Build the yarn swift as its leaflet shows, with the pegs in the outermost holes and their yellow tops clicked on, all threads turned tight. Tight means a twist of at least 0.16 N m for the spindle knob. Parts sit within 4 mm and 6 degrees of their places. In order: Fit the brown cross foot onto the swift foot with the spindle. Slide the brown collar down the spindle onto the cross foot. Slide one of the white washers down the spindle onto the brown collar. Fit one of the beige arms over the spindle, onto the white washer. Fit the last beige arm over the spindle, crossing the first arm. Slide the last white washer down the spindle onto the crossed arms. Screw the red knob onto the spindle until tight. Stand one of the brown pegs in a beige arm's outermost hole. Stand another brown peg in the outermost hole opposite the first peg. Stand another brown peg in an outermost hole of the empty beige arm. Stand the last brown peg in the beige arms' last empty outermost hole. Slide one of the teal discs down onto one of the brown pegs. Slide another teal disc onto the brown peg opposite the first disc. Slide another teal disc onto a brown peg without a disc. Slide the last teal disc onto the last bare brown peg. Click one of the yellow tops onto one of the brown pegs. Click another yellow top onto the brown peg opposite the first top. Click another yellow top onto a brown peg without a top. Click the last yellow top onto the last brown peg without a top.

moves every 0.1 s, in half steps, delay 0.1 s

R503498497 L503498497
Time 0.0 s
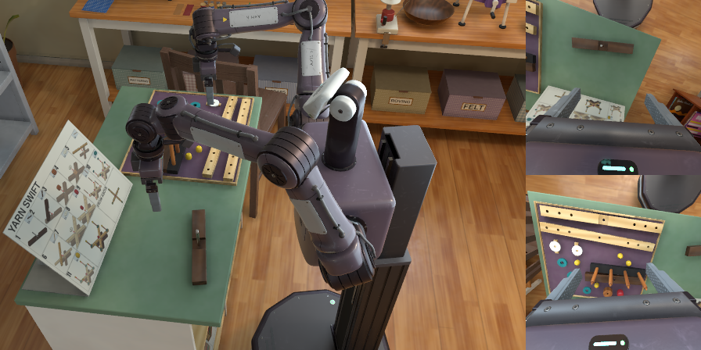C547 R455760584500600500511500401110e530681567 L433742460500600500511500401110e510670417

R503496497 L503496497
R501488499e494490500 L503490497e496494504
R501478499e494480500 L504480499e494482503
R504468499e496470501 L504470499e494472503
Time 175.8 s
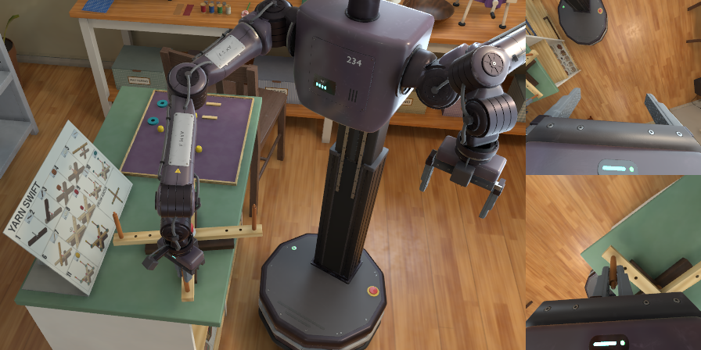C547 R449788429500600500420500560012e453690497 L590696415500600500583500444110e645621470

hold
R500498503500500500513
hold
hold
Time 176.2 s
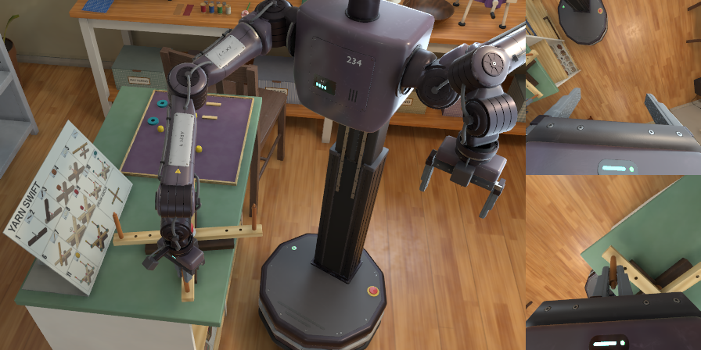C547 R449788429500600500420500560012e453689497 L590696415500600500583500444110e645621470

hold
hold
hold
R499498504
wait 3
R500474503
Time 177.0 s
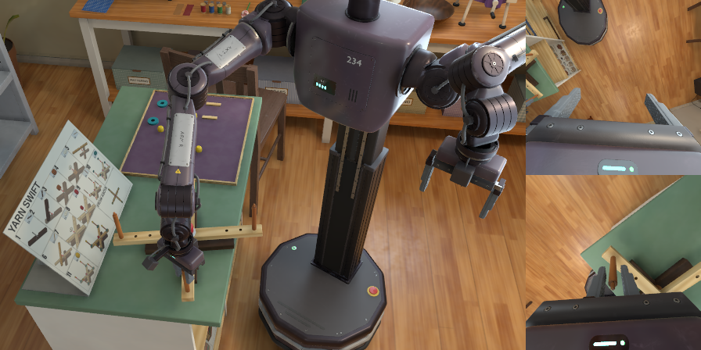C547 R449788429500600500420500560025e453689497 L590696415500600500583500444110e645621470

R501450504
R500442506
R497444511e489460503
R483450537500502500500e469456526
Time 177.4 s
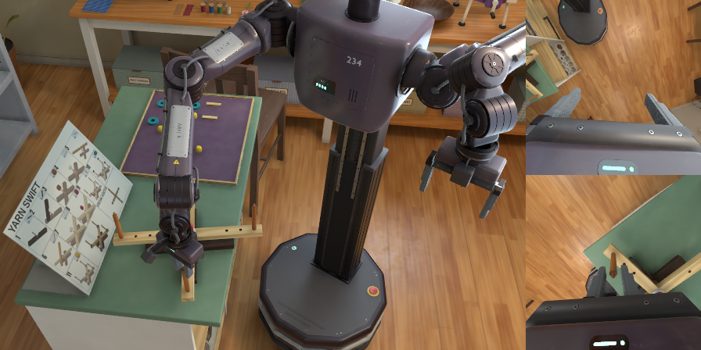C547 R449778429500600500420500560025e450682499 L590696415500600500583501444110e645621470

R468458570500506500503e448460556
R459478591501508499500e444474574 Le494496494
R456498602501510499500e447486583
R459506605501510499500
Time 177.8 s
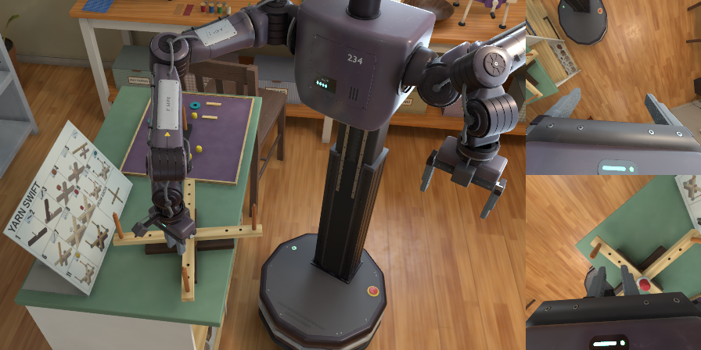C547 R442772444500600500423500563028e438676516 L590697415500600500583501444110e645621470

R460502601500510500500
R464506605500508500500
R467504605500508500500
R469504604500510500500
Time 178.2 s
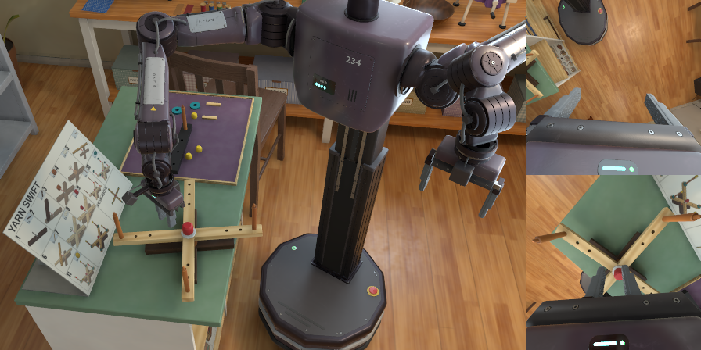C547 R434773467500600500427500569028e431675539 L590696415500600500583500444110e644621470

R471504604500510500500
R474504606501508499500
R477504606501508499500
R479506605500510500500
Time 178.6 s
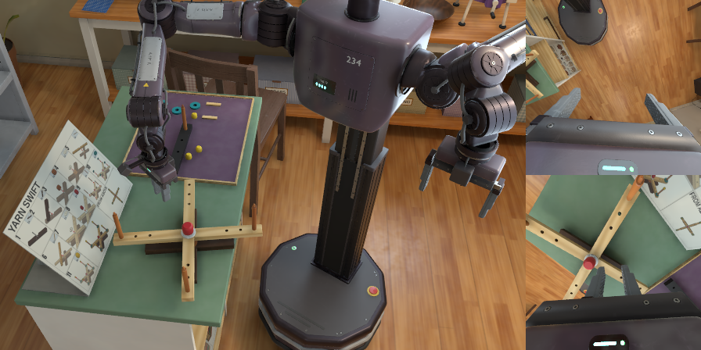C547 R427774490500600500433500574028e431677562 L590696415500600500583500444110e644621470

R481506608500510500500
R484504608501508501500
R487504608501508501500
R490504608501510499500
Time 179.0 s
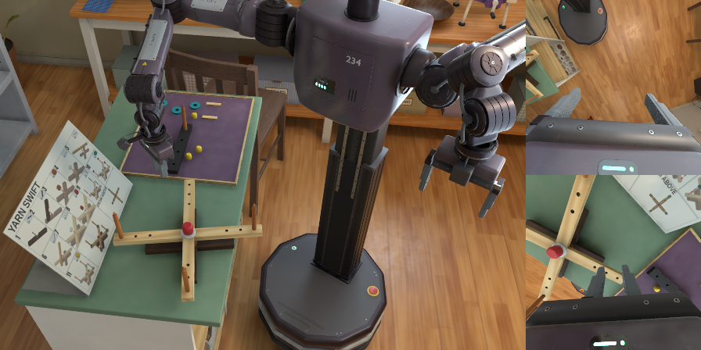C547 R423775514500600500438500578028e438679584 L590696415500600500583500444110e644621470

R493504608501510499500
R496504608500510500500e562516583
R498504608500508500500e566518578
R503504606500508500500e564502566
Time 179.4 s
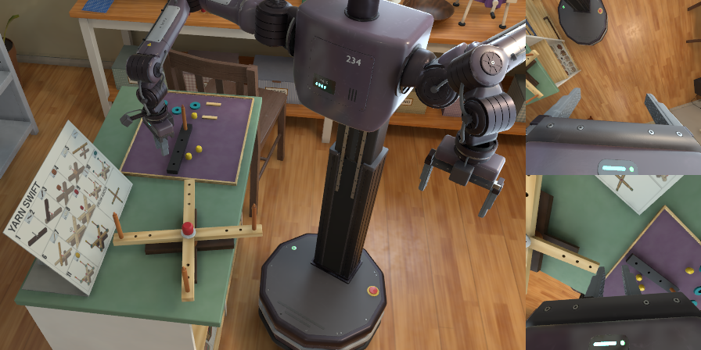C547 R422777538500600500444501583028e452682603 L590696415500600500583500444110e644621470

R504504610501510501500e567490560
R506504609501510501500
R507504607500510500500
R510504607500508500500e571490542
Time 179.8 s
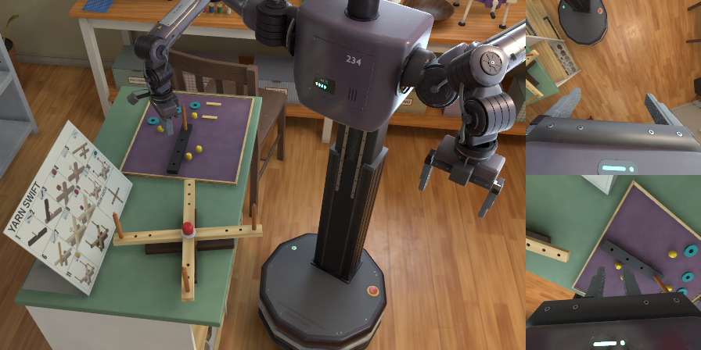C547 R423778562500600500450500587028e468680616 L590696415500600500583500444110e644621469

R511504606500508500500e571494536
R514504603500510500500e563492528
R517504600500510500500e558490523
R517504586501508501500e547488515
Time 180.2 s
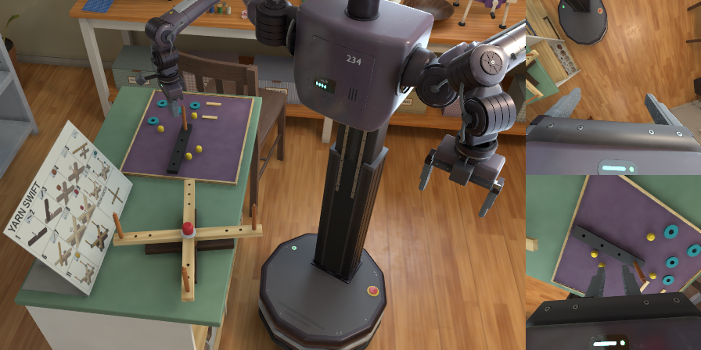C547 R425779586500600500456501590028e483678622 L590696415500600500583500444110e644621469

R514506569501506501500e537494511
R510512549
R509516531500502500500
R506510517
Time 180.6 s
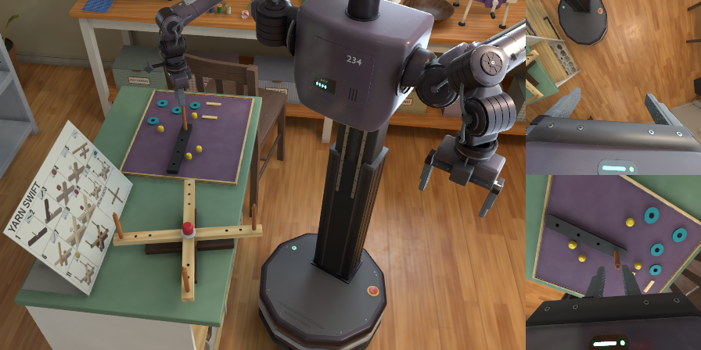C547 R428781599500600500459500591028e488677624 L590696415500600500583500444110e644621469

hold
R503498500
hold
hold
hold
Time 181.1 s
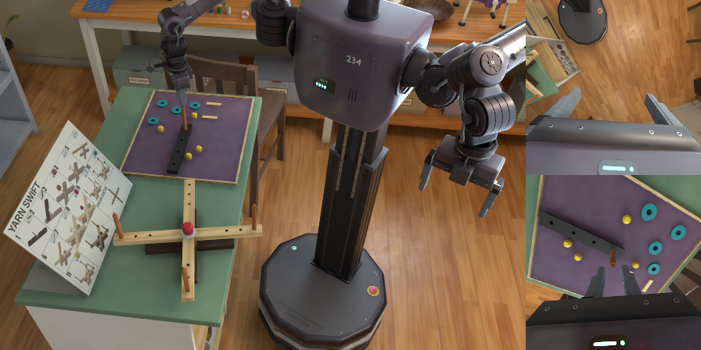C547 R428782601500600500460500592028e488677624 L590696415500600500583500444110e644621469

R504498499
R503498497
hold
R503498500
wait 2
R501510501
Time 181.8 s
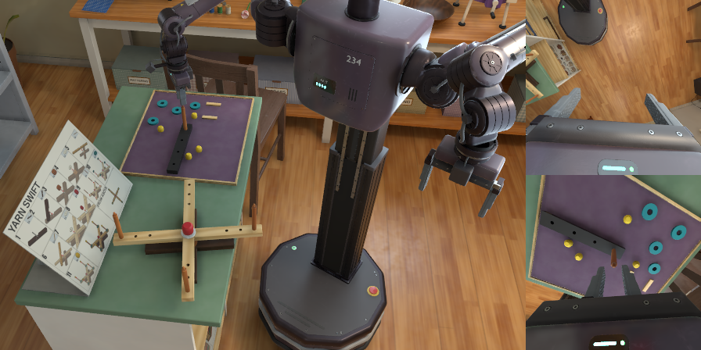C547 R428782600500600500460500592028e488677624 L590696415500600500583500444110e644621469

R503522503
R501532501
R501540501
R501544501e487520496
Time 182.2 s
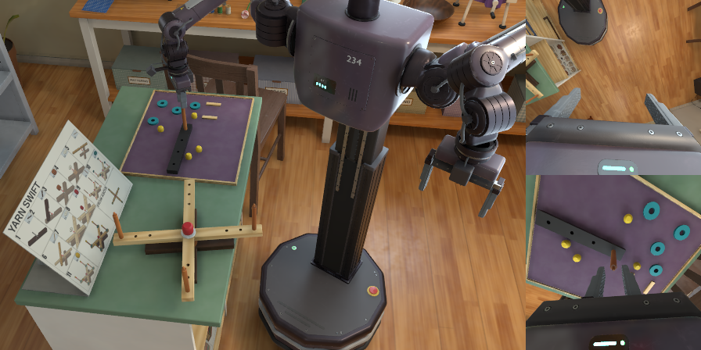C547 R429788601500600500460500592028e486679623 L590696415500600500583500444110e644621469

R503544500e486524495
R503536500e490520496
R501526501
R503512500
